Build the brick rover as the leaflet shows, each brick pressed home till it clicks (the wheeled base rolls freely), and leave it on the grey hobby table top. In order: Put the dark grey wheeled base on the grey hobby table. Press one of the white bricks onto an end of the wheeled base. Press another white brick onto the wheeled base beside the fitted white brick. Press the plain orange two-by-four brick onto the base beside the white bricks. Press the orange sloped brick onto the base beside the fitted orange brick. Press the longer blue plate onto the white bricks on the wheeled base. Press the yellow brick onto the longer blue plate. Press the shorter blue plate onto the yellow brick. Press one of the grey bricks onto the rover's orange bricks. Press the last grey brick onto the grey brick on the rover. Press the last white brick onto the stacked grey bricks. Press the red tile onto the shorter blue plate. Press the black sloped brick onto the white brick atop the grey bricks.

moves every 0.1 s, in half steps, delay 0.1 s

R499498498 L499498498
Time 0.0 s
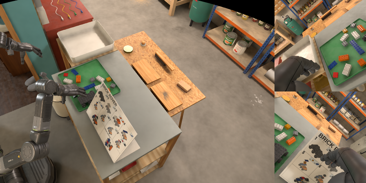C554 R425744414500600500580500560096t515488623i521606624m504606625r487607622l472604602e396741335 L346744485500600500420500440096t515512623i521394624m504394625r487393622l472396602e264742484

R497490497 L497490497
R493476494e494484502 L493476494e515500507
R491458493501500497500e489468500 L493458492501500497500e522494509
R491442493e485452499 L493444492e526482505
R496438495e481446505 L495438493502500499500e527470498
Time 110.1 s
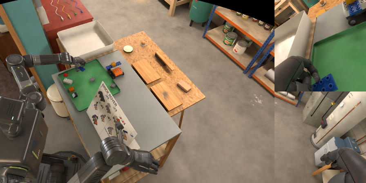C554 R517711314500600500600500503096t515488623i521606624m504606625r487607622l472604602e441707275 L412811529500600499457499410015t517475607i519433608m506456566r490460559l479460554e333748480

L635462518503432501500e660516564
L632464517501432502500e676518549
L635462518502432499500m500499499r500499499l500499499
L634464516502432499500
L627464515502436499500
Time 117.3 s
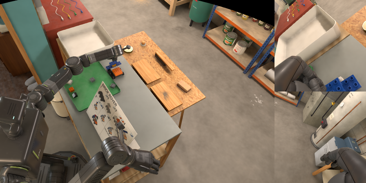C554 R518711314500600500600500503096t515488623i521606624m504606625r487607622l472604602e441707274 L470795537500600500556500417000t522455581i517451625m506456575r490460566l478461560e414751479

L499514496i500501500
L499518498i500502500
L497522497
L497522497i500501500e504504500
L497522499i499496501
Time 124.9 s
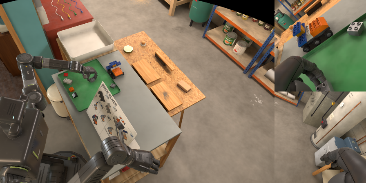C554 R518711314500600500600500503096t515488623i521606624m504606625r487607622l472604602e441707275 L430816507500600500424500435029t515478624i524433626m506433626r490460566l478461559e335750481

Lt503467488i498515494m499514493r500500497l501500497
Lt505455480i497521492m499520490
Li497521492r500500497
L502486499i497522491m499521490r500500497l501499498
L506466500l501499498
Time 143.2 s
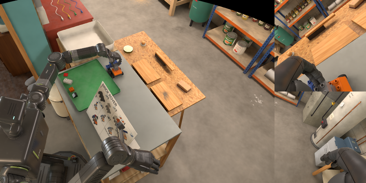C554 R518711314500600500600500503096t515488623i521606624m504606625r487607622l472604602e441707275 L476797529500600498418499443025t516474624i520434625m506434624r490457555l478458551e382753490

L499502498
L497502499
L497502497
L497500497
hold
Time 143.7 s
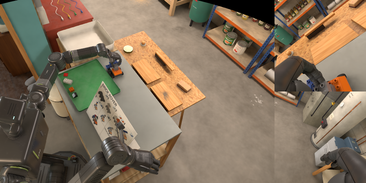C554 R518711314500600500600500503096t515488623i521606624m504606625r487607622l472604602e441707275 L476798529500600498418499443025t515474624i520434625m506434624r490457555l478458551e382753490

Lt503457479
hold
hold
L497492499
L497488499
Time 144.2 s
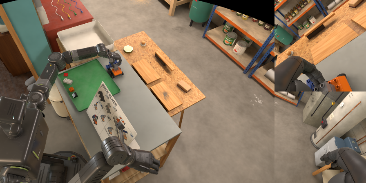C554 R518711314500600500600500503096t515488623i521606624m504606625r487607622l472604602e441707275 L476798529500600498418499443025t514474624i520434625m506434624r490457555l478458551e382753490

L499486498502500499500
hold
L499496498
L497500499t503457480
L497502499
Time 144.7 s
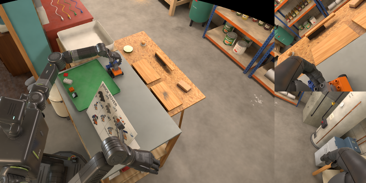C554 R518711314500600500600500503096t515488623i521606624m504606625r487607622l472604602e441707275 L477797529500600499418500443025t514474624i520434625m506434624r490457555l478458551e382753490

L497502497
L499502496
L499502496
L499502498
hold
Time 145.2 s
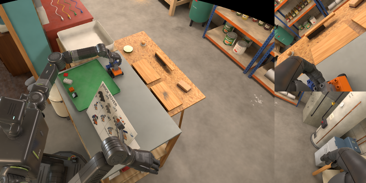C554 R518711314500600500600500503096t515488623i521606624m504606625r487607622l472604602e441707275 L477798529500600499418500443025t511474624i520435625m506433625r490457555l478458551e382753490

L497498499
Lt507458480i500524491m499521491
hold
L497494499
L497488499t508458480i498522492m498521490
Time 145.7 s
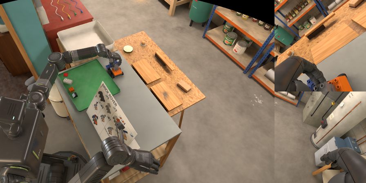C554 R518711314500600500600500503096t515488623i521606624m504606625r487607622l472604602e441707275 L477798529500600499418500443025t511474624i523435625m507432625r490457555l478458551e382753490

L499478498
L499468496
L499468496t510458480i495520492
L499476496
hold
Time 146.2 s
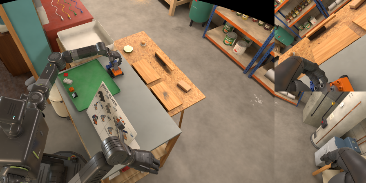C554 R518711314500600500600500503096t515488623i521606624m504606625r487607622l472604602e441707275 L476793529500600499418499443025t511474624i526436625m506432625r490457555l478458551e383753490

L497494499
L497496499t510457479i495521491
hold
hold
L499510496498500494500i497524491m500520491
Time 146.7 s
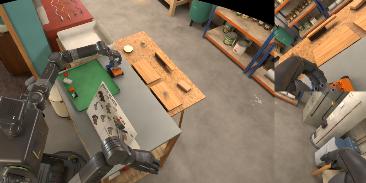C554 R518711314500600500600500503096t515488623i521606624m504606625r487607622l472604602e441707275 L476793529500600499418500443025t514474624i524434625m505433625r490457555l478458551e383753490

L498522494497500491500
L498526494
L499516496
L499508496
L497504497
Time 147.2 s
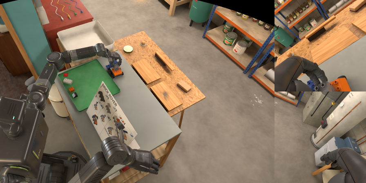C554 R518711314500600500600500503096t515488623i521606624m504606625r487607622l472604602e441707275 L477797528504600497418502443025t515474624i526435626m507433625r490457555l478458551e380753490

L497502497
L497502499
hold
hold
hold
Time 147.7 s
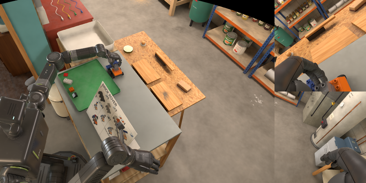C554 R518711314500600500600500503096t515488623i521606624m504606625r487607622l472604602e441707275 L477798528505600497418502443025t515474624i526435626m507433625r490457555l478458551e380753490

hold
L499506498t508457480i494523491m498521491
L499510498
L497516499
L497520499
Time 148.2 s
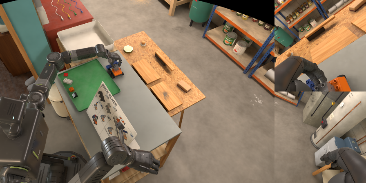C554 R518711314500600500600500503096t515488623i521606624m504606625r487607622l472604602e441707275 L477799528505600497417502444025t515474624i524435626m507433625r490457555l478458551e380753490

L498524501
L498524501
hold
Lt506457479m499520491
L498518501
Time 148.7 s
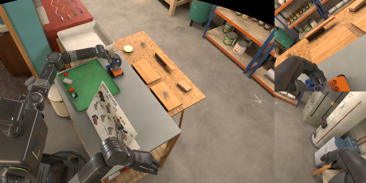C554 R517711314500600500600500503096t515488623i521606624m504606625r487607622l472604602e441707275 L477799528506600497417503444025t514474624i524435626m506433625r490457555l478458551e380753490

L498510501
L498504501
L498502501
L499500498
hold
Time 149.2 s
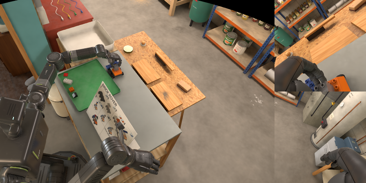C554 R518711314500600500600500503096t515488623i521606624m504606625r487607622l472604602e441707275 L477799528505600497418502443025t514474624i524435626m507433625r490457555l478458551e380753490

hold
hold
hold
hold
hold
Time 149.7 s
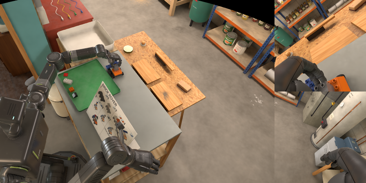C554 R518711314500600500600500503096t515488623i521606624m504606625r487607622l472604602e441707275 L477799528505600497418502444025t514474624i524435626m507433625r490457555l478458551e380753490

Lt503477492i498512496m499511496
L497500499t500501500i500501500m500501500
L497498499i500499500m500499500
L497496499t500501500i500498500m500498500
Lt500501500i500498500m500498500
L497488499t500502500i500497500m500498500
L497466497t501508500i500492500m500492500r500501504l501502502
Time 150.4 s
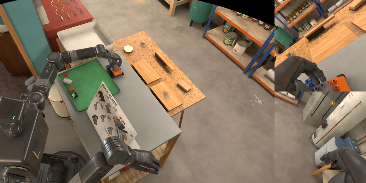C554 R518711314500600500600500503096t515488623i521606624m504606625r487607622l472604602e441707275 L477799528504600497418502443031t514477624i524432626m507430625r490457555l478458551e380753490

L487444494500502500500t501512500i500487500m500487500l500501503
L451450482502514499500t501515500i500484499m500483500r500502507l501502506
L405474469502526499500t501516500i500483499m500482500r500501504l500500504
L375500461502534499500i500488500m500488500r500500502l500500502e368468494
L365514459500536500500m500495500r500500502l500500502e365470482
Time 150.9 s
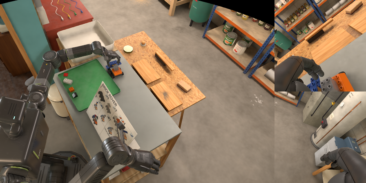C554 R518711314500600500600500503096t515488623i521606624m504606625r487607622l472604602e441707275 L466792525504600498412503452070t515495624i524412625m507409625r490459562l478460556e365748490

L366524456500538500500e372476473
L366528456501538502500r500500502e378480464
L368528455501538502500r500500502l500500501e386488457
L367528458501538502500l500500501e390502451
L367528458501538502500e397514447
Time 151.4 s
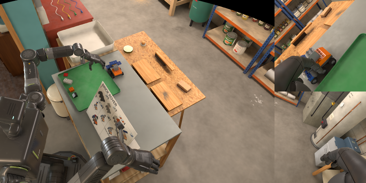C554 R518711314500600500600500503096t515488623i521606624m504606625r487607622l472604602e441707275 L438797516503600498403502478077t515499624i524407626m507407625r490459564l478460558e341744484

L367526458501538502500r500501501e404524444
L366528456501538502500l501501501
L366528456501540502500
L369526457501538502500
L376524459501536504500
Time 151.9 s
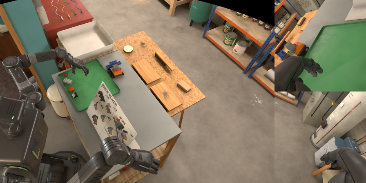C554 R517711314500600500600500503096t515488623i521606624m504606625r487607622l472604602e441707275 L403804506502600499401502511077t515499624i524407626m507407625r490460566l479461560e315750467

L398520466501530504500
L422518474501524502500
L456512486
L483508494498506501500
L499504498
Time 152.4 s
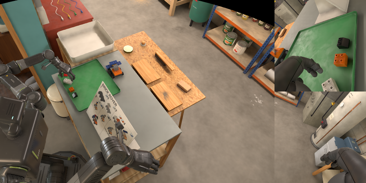C554 R517711314500600500600500503096t515488623i521606624m504606625r487607622l472604602e441707275 L384808500501600500404501530077t515499624i524407626m507407625r490460566l479461560e307754458

hold
L501498497501500502500
hold
hold
L502514499
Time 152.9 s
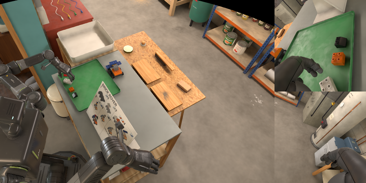C554 R517711314500600500600500503096t515488623i521606624m504606625r487607622l472604602e441707275 L384809500500600500405500530077t515499624i524407626m507407625r490460566l479461560e307753458

L502530499
L502536499
L501528497
L501514497
hold
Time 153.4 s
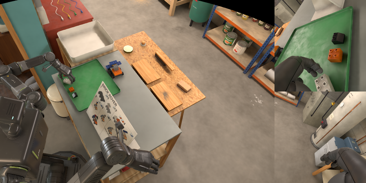C554 R517711314500600500600500503096t515488623i521606624m504606625r487607622l472604602e441707275 L384815500500600500405500530077t515499624i524407626m507407625r490460566l479461560e307756458

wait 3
L502498499
L504498499
hold
L504498499
hold
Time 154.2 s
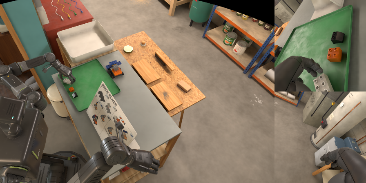C554 R517711314500600500600500503096t515488623i521606624m504606625r487607622l472604602e441707275 L384816500500600500405500530077t515499624i524407626m507407625r490460566l479461560e308756459

hold
Lt500496500i499502500m500503500
Lt500493500i499504500m500505500
Lm500505500
Lt500494500i500504500m500505500
Lt500494500i500504500m500505500
Li500504500m500505500
Lt500499500i500504500m500501500
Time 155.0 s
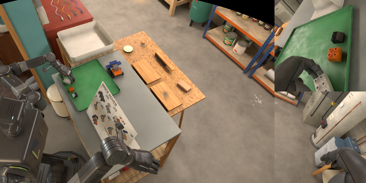C554 R517711314500600500600500503096t515488623i521606624m504606625r487607622l472604602e441707275 L384816500500600500405500530062t515490624i523414626m507414625r490460566l479461560e308756459

Li500499500
Lt501482499i500507500m500508499r500499499l500500499
Lt502464493i499515499m499517497r500500497l500500497
L502494499t504453486i498524497m499524494l501500497
L506476500r500500497
L518458504500496500500t504454485i498526496m499526493r500500497l501499497
L554448514500488500500r500500497
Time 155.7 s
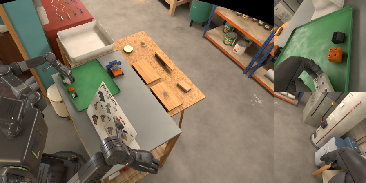C554 R517711314500600500600500503096t515488623i521606624m504606625r487607622l472604602e441707275 L385813501500600500405500530057t516487624i523415626m506415625r490460563l479461557e308754459

L593452527500476500500t503455485m500526493r500500497
L622458536500470500500r500500497l500500498
L634462540502466499500
L636464539502466499500r500499497l500500498
L636464539502466499500
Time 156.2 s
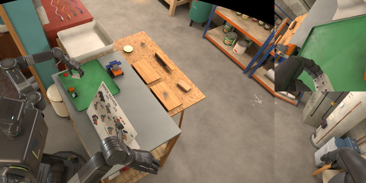C554 R518711314500600500600500503096t515488623i521606624m504606625r487607622l472604602e441707275 L408803508500600500400500510057t516487625i523415626m506415625r491460559l479460553e322747473

L634464540502466499500
L635464541502466499500r499499499l500499499e604490555
L637466541502466499500e613502552
L637466541502466499500e619510545
L635464541502466499500r500498499l500499499e623520537
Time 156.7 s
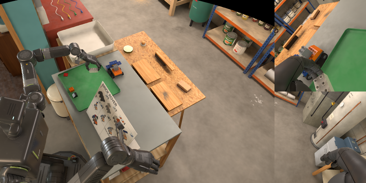C554 R518711314500600500600500503096t515488623i521606624m504606625r487607622l472604602e441707275 L440796517499600500401499483057t516487625i523415626m506415625r490459557l479459551e348745486

L633464542502466499500
L630464539501466497500
L618468535502468499500
L591478528502476499500
L563486519503484501500
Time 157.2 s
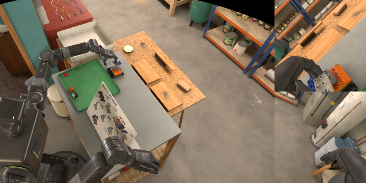C554 R518711314500600500600500503096t515488623i521606624m504606625r487607622l472604602e441707275 L470789526500600499409500458057t516487625i523415626m506415625r490457556l478458551e378751490

L528494511
L508496504502496499500
L498498501
hold
L497498499502500499500
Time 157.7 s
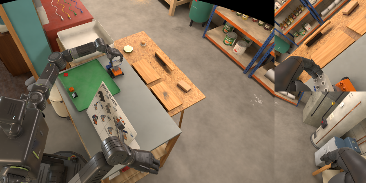C554 R518711314500600500600500503096t515488623i521606624m504606625r487607622l472604602e441707274 L476788529500600500412500453057t516487625i523415626m506415625r490457556l478458551e383752490

hold
Lt502454484i499525496
hold
hold
hold
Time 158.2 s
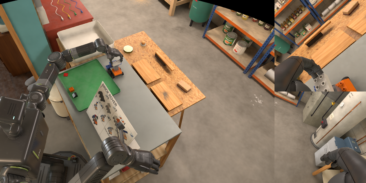C554 R518711314500600500600500503096t515488623i521606624m504606625r487607622l472604602e441707275 L476788529500600500412500453057t514487624i524415626m507415625r490457556l478458551e383752490

L497496497
hold
L495494498
L497496497t506454484
hold
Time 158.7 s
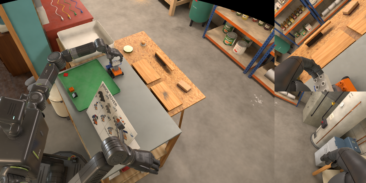C554 R518711314500600500600500503096t515488623i521606624m504606625r487607622l472604602e441707275 L476788529500600500412500453057t513487624i524416626m507415625r490457556l478458551e382752490

hold
L497508499500498500500
L497518499498496501500
L497522497
L499516496
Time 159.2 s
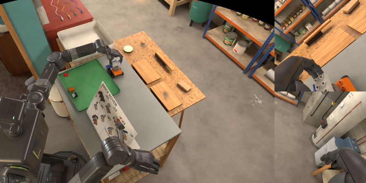C554 R518711314500600500600500503096t515488623i521606624m504606625r487607622l472604602e441707275 L476791529500600499413500451057t514487624i524415626m507415625r490457556l478458551e382752490

L499510496
hold
L497502499
L497502499t506454484
hold
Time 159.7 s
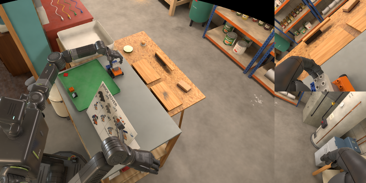C554 R518711314500600500600500503096t515488623i521606624m504606625r487607622l472604602e441707275 L476793529500600499413500451057t514487624i524415626m507415625r490457556l478458551e382753490

hold
hold
hold
L499496498
L499490498
L497486497
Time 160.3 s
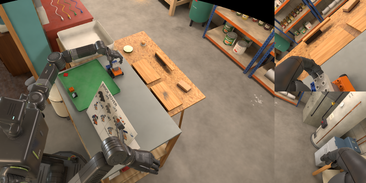C554 R518711314500600500600500503096t515488623i521606624m504606625r487607622l472604602e441707275 L476793529500600499413499451057t516487624i524415625m507415625r490457556l478458551e382753490

L497486497499498498500
L497492497
L499498496
L499502498
L499502498
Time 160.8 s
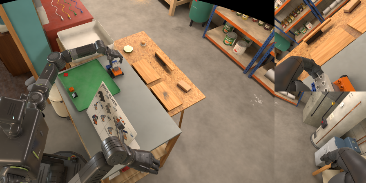C554 R518711314500600500600500503096t515488623i521606624m504606625r487607622l472604602e441707275 L476792528500600499413500451057t516487624i524415625m507415625r490457556l478458551e382752490

L497502499
L497502497
hold
hold
hold
